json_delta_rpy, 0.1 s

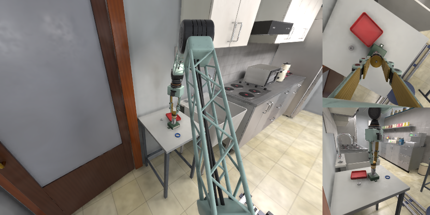R 804 -462 179, 0 0 -100, -91 -41 0, 43. Camera 56 161 780, 73 -47 -51, -54 -84 0

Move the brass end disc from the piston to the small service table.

{"arm": {"position": {"x": 0.6, "y": 0.8, "z": 6.5}, "grip": 0.22}}
